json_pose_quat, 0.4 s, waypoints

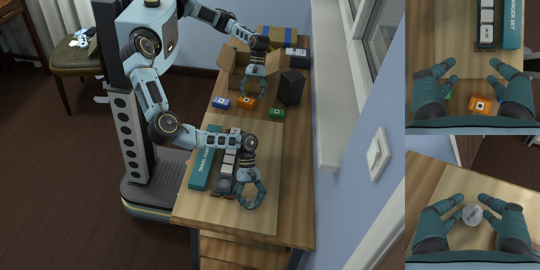R 521 -449 49, 22 -60 -77, -94 -35 0, 22, tips 19 -22 129, 19 17 128, -19 27 131, -19 -28 130. L 463 20 181, 0 -48 -88, -100 1 -1, 57, tips 19 37 131, 19 -37 131, -19 -37 131, -19 37 131. Base. Camera 500 -1156 1045, -16 71 -69, 98 22 0
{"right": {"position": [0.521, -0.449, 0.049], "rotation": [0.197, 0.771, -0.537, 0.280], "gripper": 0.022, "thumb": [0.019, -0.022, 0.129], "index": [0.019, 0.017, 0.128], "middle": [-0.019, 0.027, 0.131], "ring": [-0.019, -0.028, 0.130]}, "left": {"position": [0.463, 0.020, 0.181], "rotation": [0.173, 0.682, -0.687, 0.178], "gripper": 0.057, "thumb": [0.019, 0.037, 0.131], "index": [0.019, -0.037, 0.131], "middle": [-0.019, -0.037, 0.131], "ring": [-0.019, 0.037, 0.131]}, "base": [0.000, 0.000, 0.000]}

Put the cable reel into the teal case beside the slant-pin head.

{"right": {"position": [0.516, -0.446, 0.063], "gripper": 0.038, "thumb": [0.019, -0.027, 0.131], "index": [0.019, 0.027, 0.131], "middle": [-0.019, 0.027, 0.132], "ring": [-0.019, -0.027, 0.131]}, "left": {"middle": [-0.019, -0.036, 0.131]}}
